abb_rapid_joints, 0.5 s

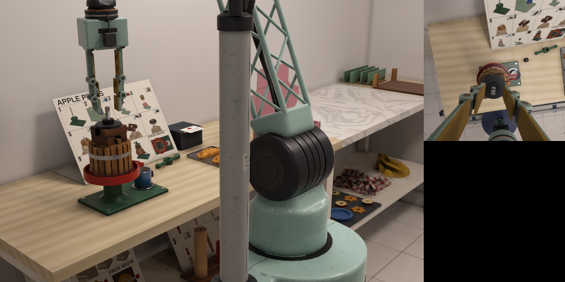R joints -3 18 110 0 52 15, 673 30 305, 1 0 -100, -21 -98 0, 48. Torso joints 64. Base. Camera -640 832 683, 70 -64 -31, -68 -73 -1
MoveAbsJ [-2.7,17.8,110.1,-0.2,51.5,14.8], vmax, fine, tool0;
g_MoveTo 48.4;
Set_torso [64.3];
Set_base [0.0,0.0,0.0];

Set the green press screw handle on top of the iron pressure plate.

MoveAbsJ [5.0,20.8,103.6,-0.4,55.6,21.0], vmax, fine, tool0;
Set_base [0.1,0.0,0.0];
